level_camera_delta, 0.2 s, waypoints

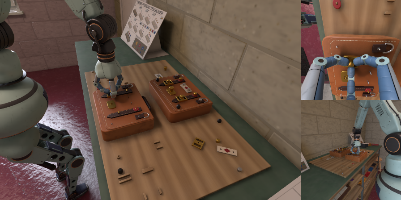R -143 425 564, 0 100 0, 99 0 -12, 14, tips 0 -14 133, 14 8 132, -13 8 132. Base. Camera 503, 2 63 78, 100 -3 0

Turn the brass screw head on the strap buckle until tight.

R500501500500511500496t500501500i500500500m502498500 B500500500
